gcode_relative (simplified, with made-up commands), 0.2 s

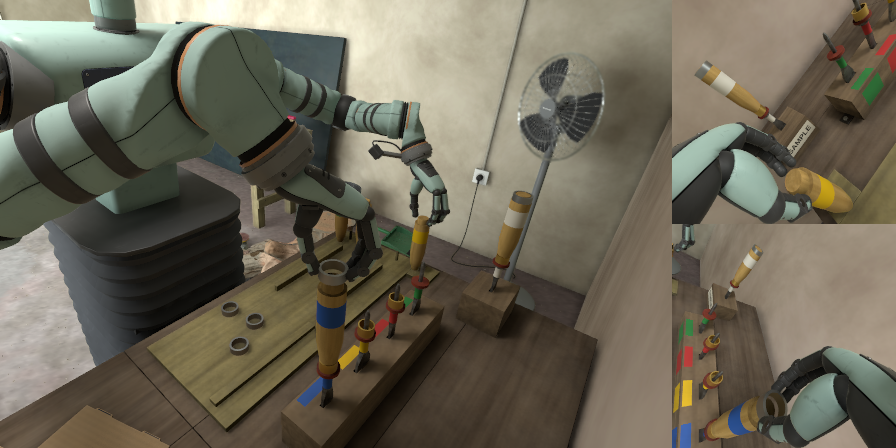R 579 -64 267, 1 -1 -100, 76 65 0, 24, tips 13 19 104, 20 56 105, 5 56 106. L 485 351 133, 1 0 -100, -99 17 -1, 29, tips 13 -17 105, 20 -59 106, 5 -60 105. Base. Camera 775 -315 491, -54 69 -48, 77 64 5

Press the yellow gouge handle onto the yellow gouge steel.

T1 G91 G1 X-0.4 Y0.1 Z-5.5 A0.0 B0.0 C0.0 S9.4
T2 G91 G1 X0.2 Y-0.4 Z-2.1 A0.0 B0.0 C0.0 S20.0
T2 M100 (thumb) 0.1 -3.9 -0.3
T2 M100 (index) 0.0 5.1 0.1
T2 M100 (middle) 0.0 4.0 0.0
